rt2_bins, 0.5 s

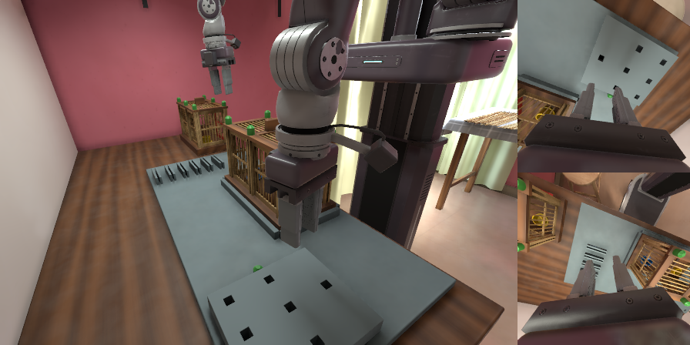R 341 -329 1052, -8 1 -100, -51 86 5, 34. L 463 221 912, -1 1 -100, 97 26 0, 34. Base. Camera 650 434 1137, -45 -79 -43, -86 51 -3

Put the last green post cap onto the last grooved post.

0 148 70 127 127 113 173 163 160 87 78 127 128 82 161 128 128 128
